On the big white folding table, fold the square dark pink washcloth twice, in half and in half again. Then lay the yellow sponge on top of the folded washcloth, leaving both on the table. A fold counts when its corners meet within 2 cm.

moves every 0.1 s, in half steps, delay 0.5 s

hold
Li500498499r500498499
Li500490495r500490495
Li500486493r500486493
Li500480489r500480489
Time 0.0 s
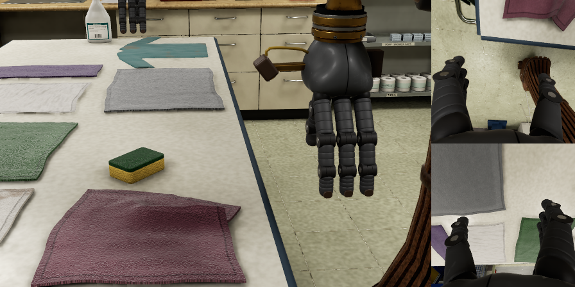C522 R453556578500600500508500400126t500425645i523574647m500574647r477574647e534526585 L538570397500600500492500600126t500576645i523426647m500426647r477426647e623504387

Li500484491r500484491
Li500487491r500487491
Li500491492r500491492
hold
Li500496496r500496496
R500504500 L500504500
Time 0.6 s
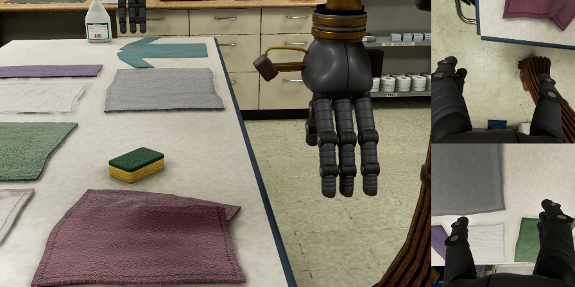C522 R453556578500600500508500400126t500425645i523574647m500574647r477574647e534526585 L538570397500600500492500600126t500576645i523413640m500426647r477413640e623504387

R500516500e500518500 L500518500i500499500r500499500e500518500
R502534499e500538500 L500534500e499530498
R500546500e500548500 L500546500e500546500
R500552500e503548501 L500552500e500556504
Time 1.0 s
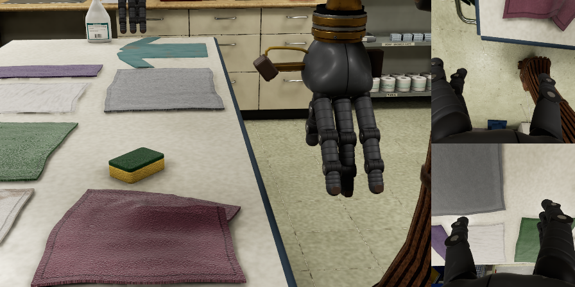C522 R453556578500600500508500400126t500425645i523574647m500574647r477574647e534526585 L538570397500600500492500600126t500576645i523400631m500426647r477400631e623504387

R500550500e503546501 L500550500e500556504
R501546502e500544500 L501546502e501550502
R501542502e500542500 L501542502e500544500
R500534500e498540501 L501532502e500530496
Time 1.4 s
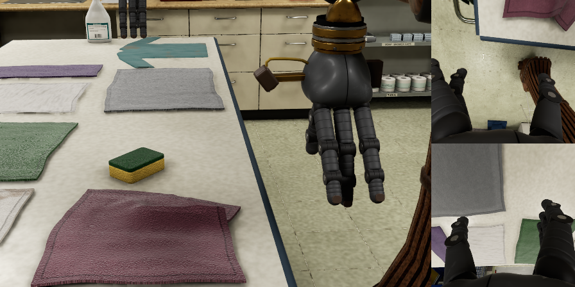C522 R453561578500600500508500400126t500425645i523574647m500574647r477574647e534530585 L538575397500600500492500600126t500576645i523397629m500426647r477397629e623508387

R500518500e497528499 L500518500e499512494
hold
L502498499
hold
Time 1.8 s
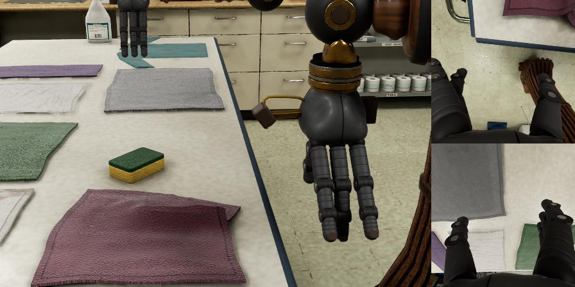C522 R453573578500600500508500400126t500425645i523574647m500574647r477574647e534542585 L538587397500600500492500600126t500576645i523398629m500426647r477398629e623523388

hold
L499500503t500499500m500501500
L488500515496496502500t500491500m500509500
L474498529492494506500t500488500m500512500
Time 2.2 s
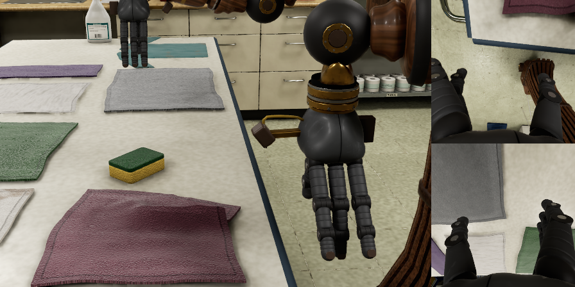C522 R453576578500600500508500400126t500425645i523574647m500574647r477574647e534546585 L538591397500600500492500600126t500576645i523398629m500426647r477398629e623524387

L463496546488490511500t500489500m500511500
L455496557486488512500t500491499m500511499
L449498562484488513500t500493500m500511500
L449502562484488513500t500494500m500511500
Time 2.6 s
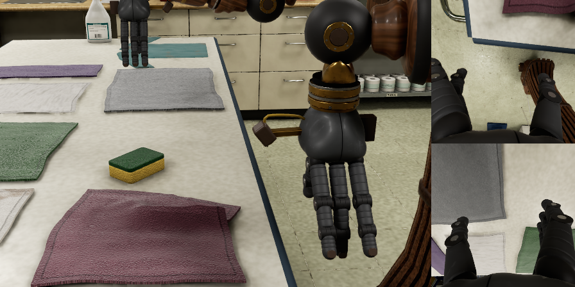C522 R453576578500600500508500400126t500425645i523574647m500574647r477574647e534546585 L538590398500600500492500600126t500575645i523398629m500426647r477398629e623524387

L451508561484486513500t500494500m500512500
L451512561484486513500t500493499m500512500
L451516561484486513500t500492499m500511500
L451520561484486513500t500492499m500505500
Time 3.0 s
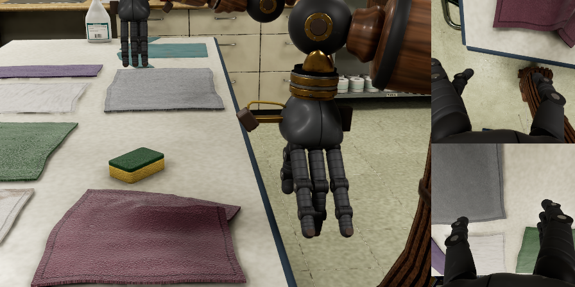C522 R453576578500600500508500400126t500425645i523574647m500574647r477574647e534546585 L531590406494599492484507599106t500563645i523398629m500440647r477398629e618546397

L458520553485488510500t500492500m500504500
L468514539488492508500t500491500
L482510523491496505500t500491500
L493504508t500494500i500501501m500513498r500501501
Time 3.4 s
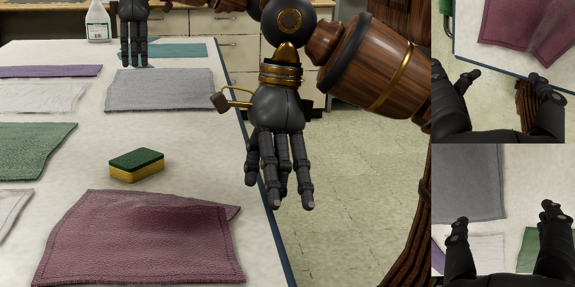C522 R453576578500600500508500400126t500425645i523574647m500574647r477574647e534546585 L519591420486597480474516595085t500556645i523398629m500453647r477398629e605570422

Lt500501500i500500499m500501500r500500499
Lt500496500m500505500
L502500499t500498500m500495501
L502508499t500497500m500496500
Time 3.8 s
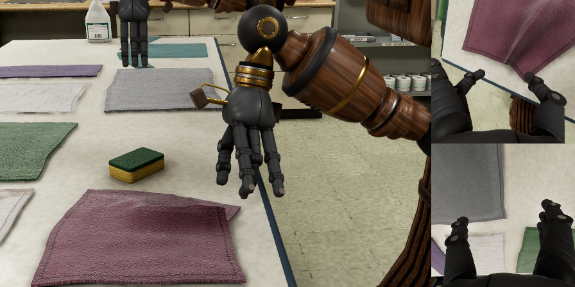C522 R453576578500600500508500400126t500425645i523574647m500574647r477574647e534546585 L509595432481593468464523590069t500547645i523398629m500460647r477398629e596582452

L500526500i500498498m500496500r500498498
L500538500
L502542499i500498498r500498498
L502536499i500495496r500495496
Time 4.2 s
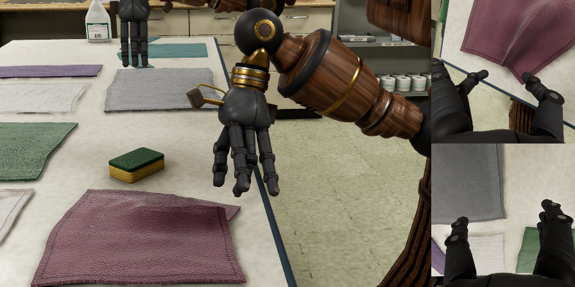C522 R453576578500600500508500400126t500425645i523574647m500574647r477574647e534546585 L509596432481592467464525590061t500544645i523400631m500465646r477400631e596582453

L501528502
L501516502
hold
hold
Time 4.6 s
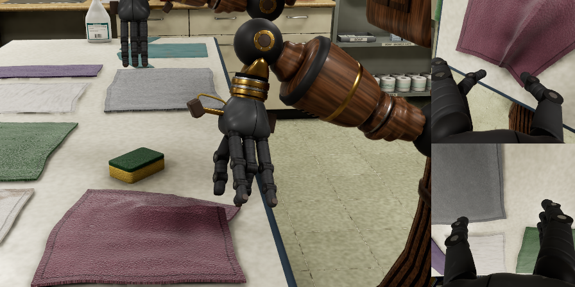C522 R453576578500600500508500400126t500425645i523574647m500574647r477574647e534546585 L509601432481592467464525590062t500541645i523402633m500461646r477402633e598583453

hold
L500504500
L500506500
hold
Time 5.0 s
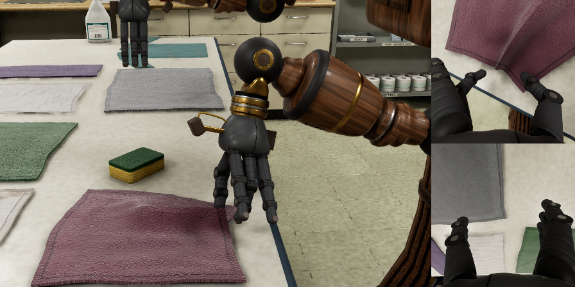C522 R453576578500600500508500400126t500425645i523574647m500574647r477574647e534546585 L509607432481592467464525590062t500541645i523399631m500461646r477399631e600584454

hold
L500508500
L502510499
L502510499
hold
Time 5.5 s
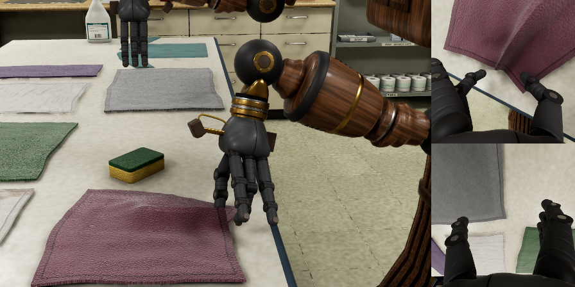C522 R453576578500600500508500400126t500425645i523574647m500574647r477574647e534546585 L509607432480592467464524590062t500541645i523398630m500461646r477398630e600584454

hold
Lt500502501
L502508499
L501506511t500503501
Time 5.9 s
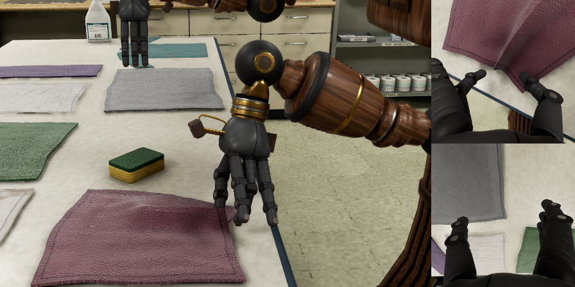C522 R453576578500600500508500400126t500425645i523574647m500574647r477574647e534546585 L509608432480592467463524590061t500540645i523398630m500461646r477398630e601584454

L502506526
L503506541
L503506550t500505501
L502506553t500506501
L503506550t500507501
L503506541
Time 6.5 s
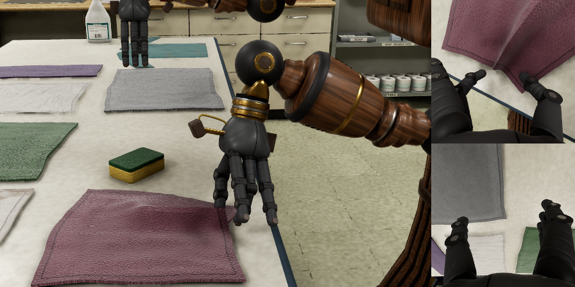C522 R453576578500600500508500400126t500425645i523574647m500574647r477574647e534546585 L509608433480592468463524590059t500538645i523398630m500461646r477398630e601584455

L502506530t500507500
L502506517
L502506508t500507500
hold
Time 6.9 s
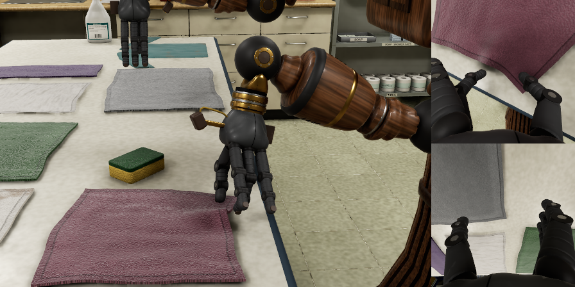C522 R453576578500600500508500400126t500425645i523574647m500574647r477574647e534546585 L509608444480592467463524590059t500538645i523398630m500461646r477398630e600586471

hold
L500490500
L499472498
L489450488502502499500t500502500
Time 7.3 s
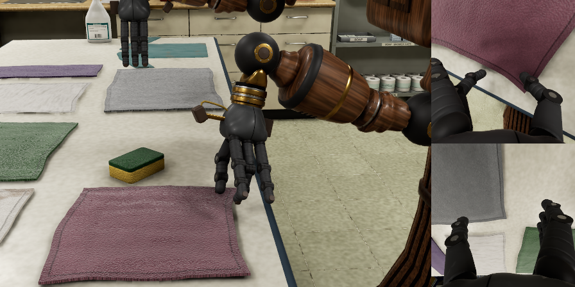C522 R453576578500600500508500400126t500425645i523574647m500574647r477574647e534546585 L509608449480592467463524590061t500540645i523398630m500461646r477398630e600586476

L476440472504504498500t500497500
L456458450508510494500t500496500
L440486432511514490500t500496500
L433498422511516490500
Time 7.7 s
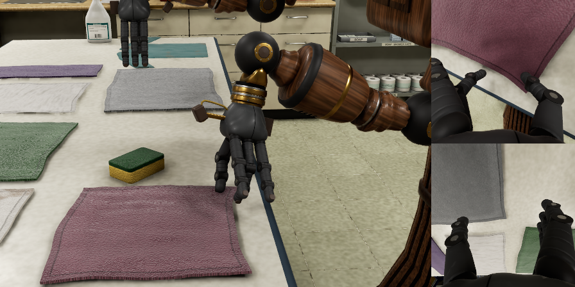C522 R453576578500600500508500400126t500425645i523574647m500574647r477574647e534546585 L509607450480592467463524590064t500543645i523398630m500461646r477398630e600586476

L430502421512516492500
L431500423513516491500
L435500426513516491500
L434500428512516494500
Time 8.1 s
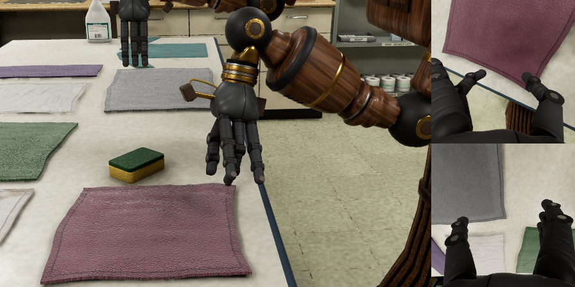C522 R453576578500600500508500400126t500425645i523574647m500574647r477574647e534546585 L504597444481594471468522592065t500544645i523398630m500461646r477398630e590583466

L434502428511514494500
L442502435509514495500
L448502443508512494500
L456502455506510495500
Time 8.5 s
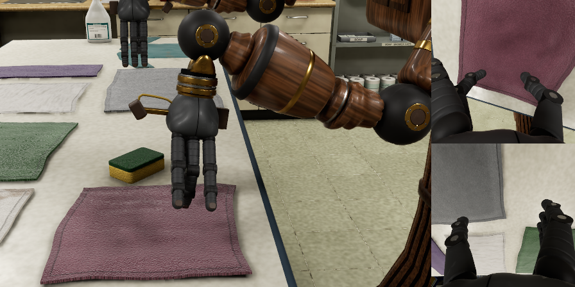C522 R453576578500600500508500400126t500425645i523574647m500574647r477574647e534546585 L487597425487598483482514597063t500542645i523398630m500461646r477398630e573568443

L467500467504508498500
L480500479502506499500
hold
R502498499
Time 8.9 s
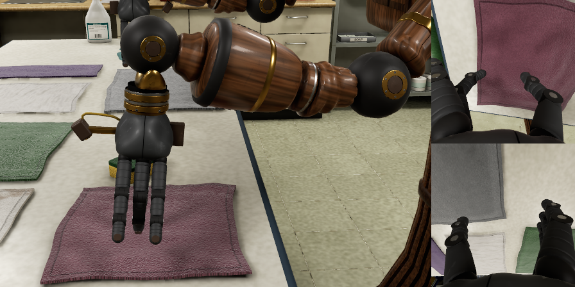C522 R453576578500600500508500400126t500425645i523574647m500574647r477574647e534546585 L475598412490599492492507599063t500541645i523398630m500461646r477398630e562557438

hold
L500500500
hold
hold
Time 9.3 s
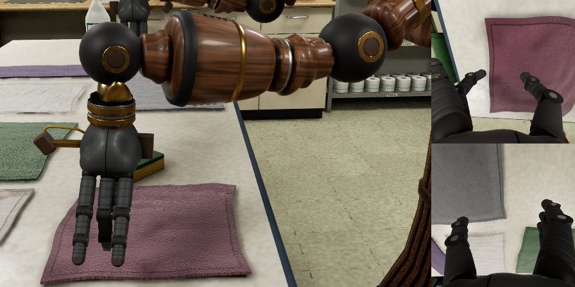C522 R453576578500600500508500400126t500425645i523574647m500574647r477574647e534546585 L468598404493600497498503600062t500541645i523398630m500461646r477398630e552544436

L508512503500498500500
L514528506500494500500
L516540505
L513546504500496500500
L506542503
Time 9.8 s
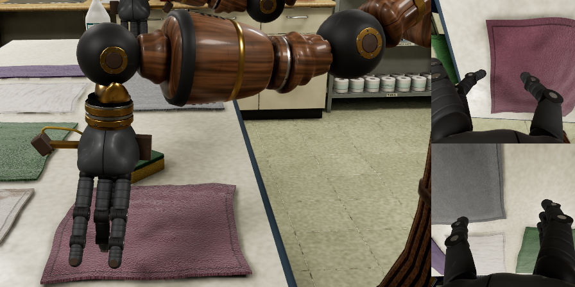C522 R453576578500600500508500400126t500425645i523574647m500574647r477574647e534546585 L467598403493600496498504600062t500541645i523398630m500461646r477398630e552543436

L504532503
L500514500
hold
hold
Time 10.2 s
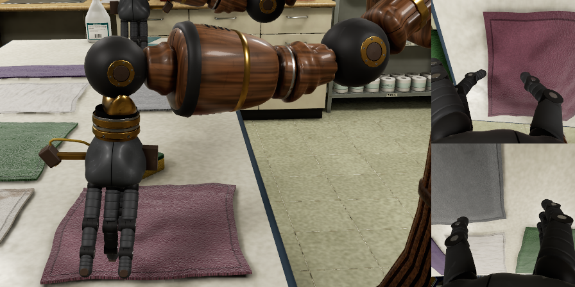C522 R453576578500600500508500400126t500425645i523574647m500574647r477574647e534546585 L470603404493600496496504600062t500541645i523398630m500461646r477398630e554547436

hold
L501506502t500495500m500505500
L500506504
L501506506
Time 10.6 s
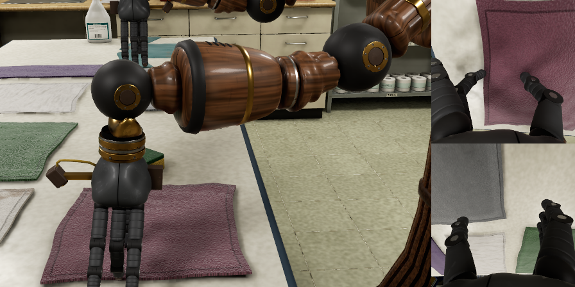C522 R453576578500600500508500400126t500425645i523574647m500574647r477574647e534546585 L470610405493600496495503600062t500541645i523398630m500461646r477398630e555548437

L501506506t500495500m500505500
L500506504t500495500m500505500
L500506504t500495500m500505500
L500506504m500505500
L500506504t500496500m500505500
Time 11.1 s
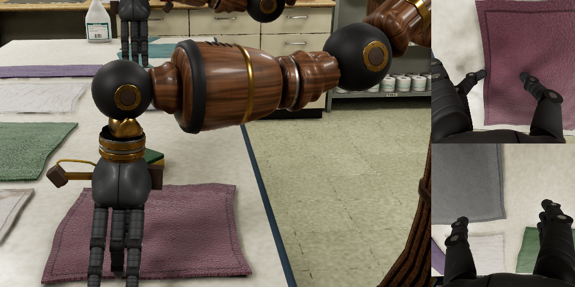C522 R453576578500600500508500400126t500425645i523574647m500574647r477574647e534546585 L470610405493600497495503600058t500539645i523398630m500464646r477398630e555548437

L502506504t500496500m500505500
L502506504t500496500m500505500
L501506506t500496500m500505500
Lt500496500m500505500
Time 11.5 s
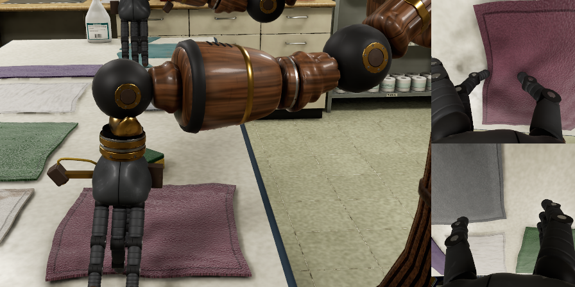C522 R453576578500600500508500400126t500425645i523574647m500574647r477574647e534546585 L470610406493600497494503600049t500535645i523398630m500468647r477398630e555549438

L502506504t500496501m500505500
L502506504t500496501m500505500
L500506504m500505500
L500508504t500496500m500505500
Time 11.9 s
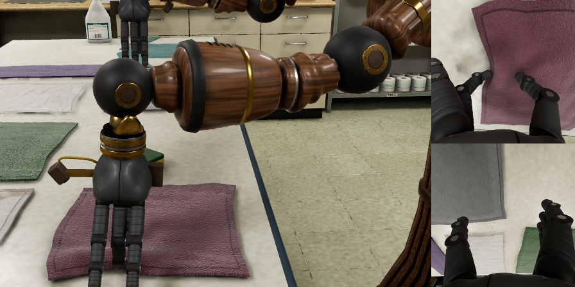C522 R453576578500600500508500400126t500425645i523574647m500574647r477574647e534546585 L470610407493600496495503600040t500531644i523398630m500473647r477398630e555550438

L502508504t500495500m500505500
L502508504m500504500
L502508504t500496500m500504500
L502506504t500496500m500504500
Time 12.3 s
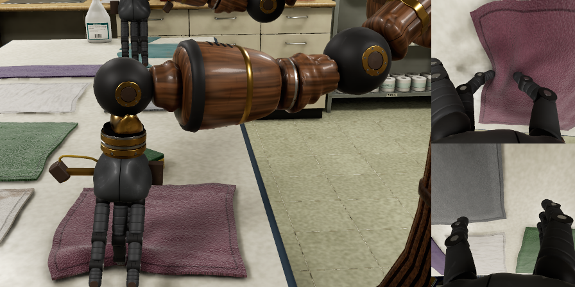C522 R453576578500600500508500400126t500425645i523574647m500574647r477574647e534546585 L470610409493600496495503600031t500527645i523398630m500478646r477398630e555550439

Lt500496500m500504500
Lm500504501
L502506499t500497501m500504501
Lt500497500m500504500
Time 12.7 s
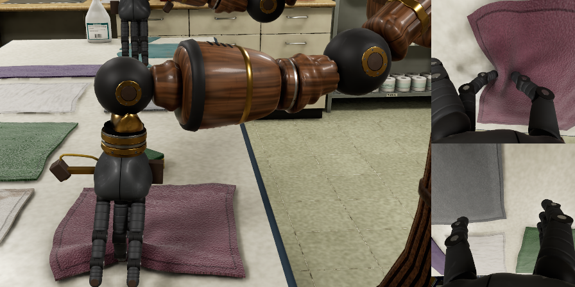C522 R453576578500600500508500400126t500425645i523574647m500574647r477574647e534546585 L470610410493600496495503600021t500523645i523398630m500484646r477398630e555551439

Lt500496501m500506500
Lm500506500
Lt500496501
Lt500495500m500506499
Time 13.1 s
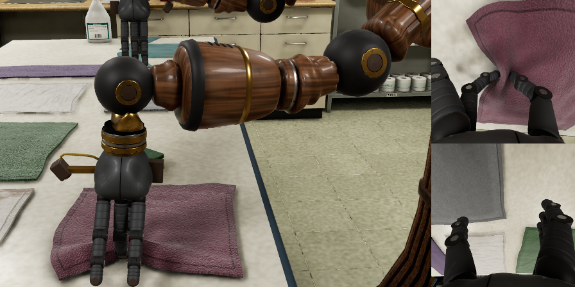C522 R453576578500600500508500400126t500425645i523574647m500574647r477574647e534546585 L470610410493600496494503600013t500519644i523398630m500488646r477398630e555551439

Lt500499500m500503499
Lt500486494i500501501m500522488r500501501
L502506499t500475487i500504503m500537475r500504503
L501492502493500499500t500468481i500507506m500545463r500507506
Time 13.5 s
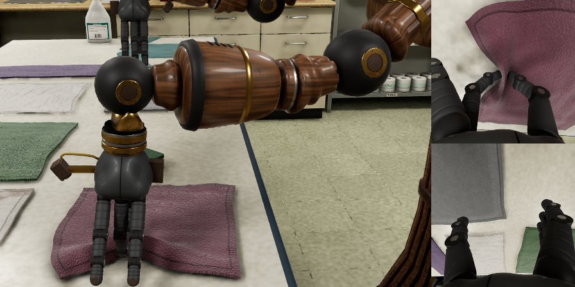C522 R453576578500600500508500400126t500425645i523574647m500574647r477574647e534546585 L470610410493600496494503600006t500516645i523398630m500493647r477398630e555551440

L501474506486498498500i500507506m500544464r500507506
L499462512479498499500i500506505r500506505
L499458516472498499500t500470482i500506505r500506505
L499464521468500499500
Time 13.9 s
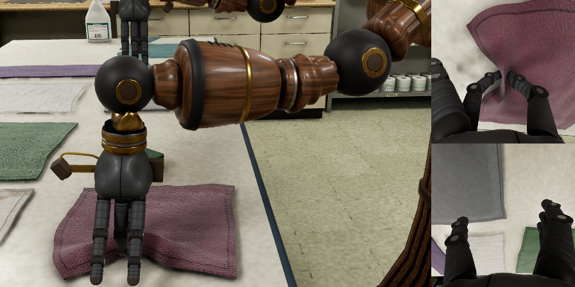C522 R453576578500600500508500400126t500425645i523574647m500574647r477574647e534546585 L470610410493600496494503600003t500515645i523399631m500494647r477399631e555551440

L499472525465500498500i500504503r500504502
L499478525463500499500i500503502r500503502
L498480526463500499500r500504502
L499484530463502499500r500505503
